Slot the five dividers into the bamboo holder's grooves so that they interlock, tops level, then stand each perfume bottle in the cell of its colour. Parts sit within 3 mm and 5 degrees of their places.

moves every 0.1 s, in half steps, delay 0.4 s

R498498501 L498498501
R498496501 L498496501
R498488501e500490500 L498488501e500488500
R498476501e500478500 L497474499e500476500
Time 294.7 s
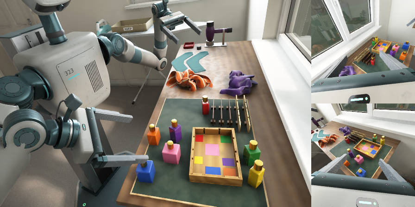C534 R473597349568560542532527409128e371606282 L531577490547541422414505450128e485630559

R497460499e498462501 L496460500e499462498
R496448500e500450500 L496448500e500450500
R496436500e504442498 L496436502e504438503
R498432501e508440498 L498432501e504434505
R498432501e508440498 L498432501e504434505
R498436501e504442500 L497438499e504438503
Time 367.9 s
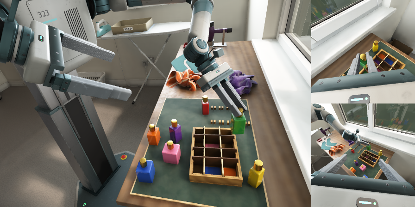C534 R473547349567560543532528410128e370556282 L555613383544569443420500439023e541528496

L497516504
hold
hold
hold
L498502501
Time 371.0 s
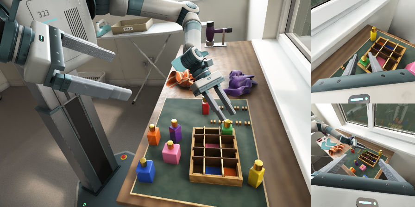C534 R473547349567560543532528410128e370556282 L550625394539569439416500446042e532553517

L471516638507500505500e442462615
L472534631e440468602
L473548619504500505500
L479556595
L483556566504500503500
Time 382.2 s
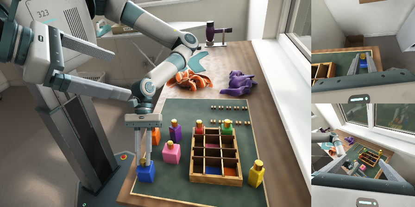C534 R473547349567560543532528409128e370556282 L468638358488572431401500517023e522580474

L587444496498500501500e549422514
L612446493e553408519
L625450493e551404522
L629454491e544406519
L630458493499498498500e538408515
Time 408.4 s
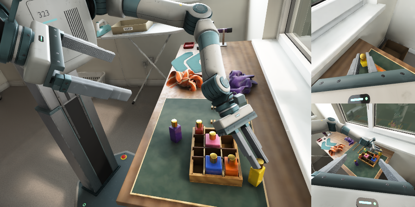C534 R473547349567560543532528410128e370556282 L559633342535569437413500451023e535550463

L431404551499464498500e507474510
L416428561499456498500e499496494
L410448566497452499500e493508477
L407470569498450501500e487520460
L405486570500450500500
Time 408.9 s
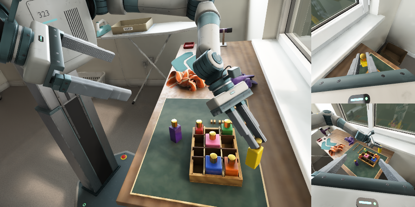C534 R473547349567560543532528410128e370556282 L554612346540569440417500444023e539538466

L405502570500450500500
L405516570499450498500e468540424
L409540568499452498500e467520414
L416560561499456498500e465502404
L441572544500468500500e471496421
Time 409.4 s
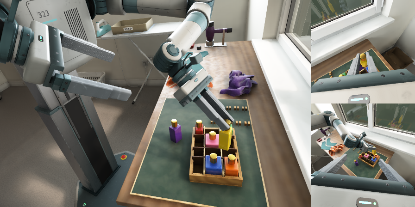C534 R473547349567560543532528410128e370556282 L536604359558569456440500420023e538539462

L467572527e476496441
L489558514e484494463
L497540508e491490476
L497522504
L497508504500500500500
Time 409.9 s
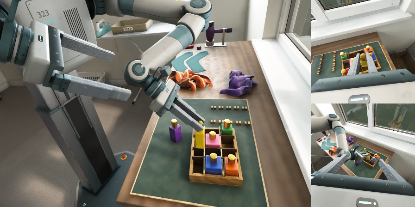C534 R473547349567560543532528410128e370556282 L520614370568568474465500406023e532543446

hold
hold
hold
L499504503
L499512503500498500500
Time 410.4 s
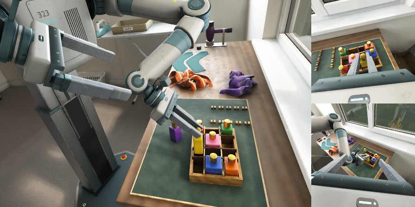C534 R473547349567560543532528409128e371556282 L519621371568569476467500406023e530542441

L499532503
L499548503
L499558503
L499558503
L499544503e489526496
L499530503
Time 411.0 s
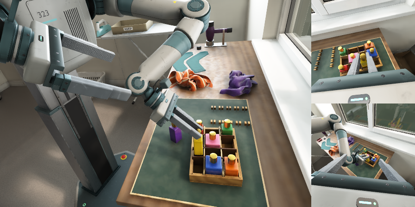C534 R473547349567560543532528409128e371556282 L519623371569569477468500405023e529543441

hold
hold
L499500503
hold
hold
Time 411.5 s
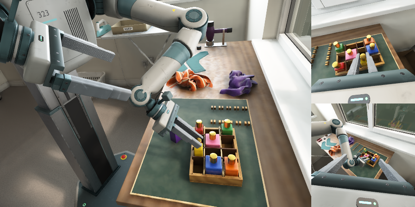C534 R473547349567560543532528409128e371556282 L519633370569569477468500405023e527550441

hold
hold
L499500503
hold
hold
L500500504500500500519
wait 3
L499484503
L499460503
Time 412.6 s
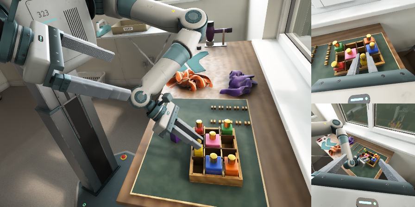C534 R473547349567560543532528409128e370556282 L519634370569569477468500405037e527551440

L493430512500498500500e515452499
L483406533501494502500e517420490
L465410561502486504500e513410481
L448436594500478504500e507434483
L437476617501474506500e498484492
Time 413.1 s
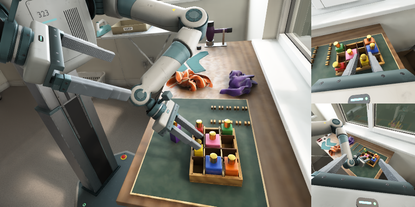C534 R473547349567560543532528410128e370556282 L519631371569569477468500405042e527550441

L431510629503470505500e495534503
L436528620503472505500e492562511
L445536602502476504500e490568511
L459534575502482504500
L474528548
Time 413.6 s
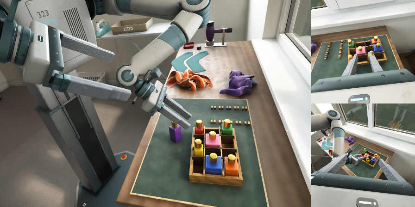C534 R473547349568560543532528410128e370556282 L511619385569571484479499402042e530537439

L486518527
L495510513
L499504507500498500500
hold
L499500503
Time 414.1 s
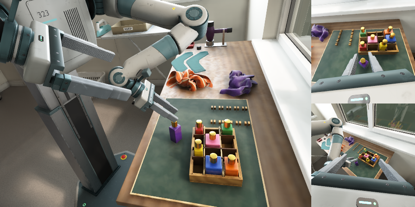C534 R473547349567560543532528410128e371556282 L501625402568573494492500400042e528548441

hold
L498502501
L498516501
L498532501
L499546503
L499548503
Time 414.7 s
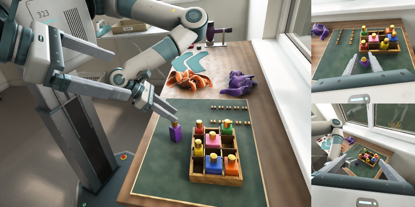C534 R473547349567560543532528410128e371556282 L501626403568573495493500400042e528550441

L499536503
hold
L499506503
L497500504498500501460
L499500503498500501460
